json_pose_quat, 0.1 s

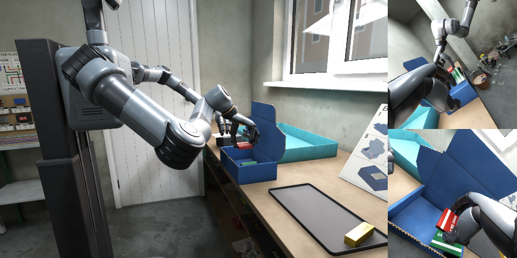R 549 -11 928, 0 -1 -100, 100 6 0, 50, tips 16 14 123, 27 80 124, 6 80 124, -13 42 57. L 520 197 926, 0 -42 -91, -5 91 -42, 33, tips 16 -22 124, 26 -72 125, 6 -72 125, -13 -40 67. Base. Camera 273 -786 1192, 10 97 -23, 99 -12 -6
{"right": {"position": [0.549, -0.011, 0.928], "rotation": [0.004, 0.687, 0.727, -0.004], "gripper": 0.050, "thumb": [0.016, 0.014, 0.123], "index": [0.027, 0.080, 0.124], "middle": [0.006, 0.080, 0.124], "ring": [-0.013, 0.042, 0.057]}, "left": {"position": [0.520, 0.197, 0.926], "rotation": [0.004, 0.023, -0.976, 0.215], "gripper": 0.033, "thumb": [0.016, -0.022, 0.124], "index": [0.026, -0.072, 0.125], "middle": [0.006, -0.072, 0.125], "ring": [-0.013, -0.040, 0.067]}, "base": [0.000, 0.000, 0.000]}

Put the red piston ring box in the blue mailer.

{"right": {"position": [0.549, 0.046, 0.925], "rotation": [0.003, 0.686, 0.728, -0.002], "gripper": 0.036, "thumb": [0.018, 0.033, 0.120], "index": [0.026, 0.071, 0.123], "middle": [0.006, 0.070, 0.122], "ring": [-0.013, 0.041, 0.058]}}
